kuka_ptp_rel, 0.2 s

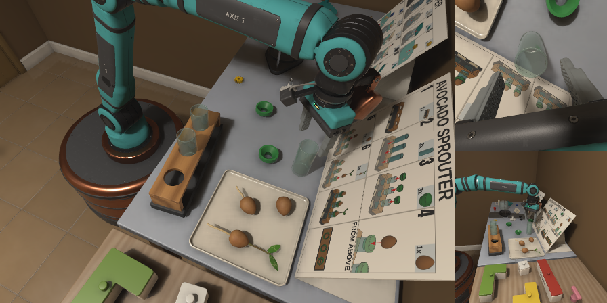R joints 13 16 76 0 87 -55, 807 -175 991, 0 0 -100, -66 75 -1, 70. Camera 762 -615 1474, -20 56 -80, 94 35 1

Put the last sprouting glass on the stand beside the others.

PTP_REL {A1 0.05, A2 -0.03, A3 2.33, A4 0.00, A5 -2.30, A6 -0.05}
